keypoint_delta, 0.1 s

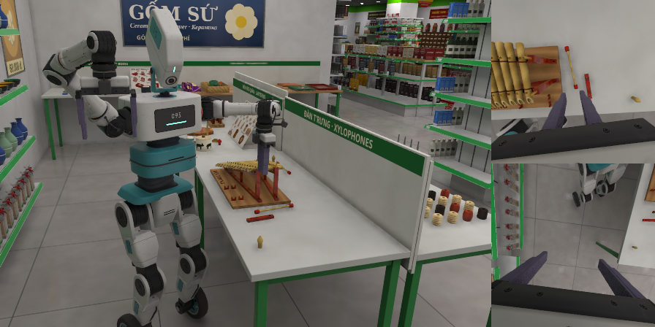R -394 292 1139, 0 100 0, 97 0 26, 128. L 82 545 1562, 0 100 1, 35 1 -94, 34. Base. Camera 739, 1 31 95, 100 -2 0

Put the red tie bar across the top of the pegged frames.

R500500500500500500500500500 L495547464501499497499501496 B500500500
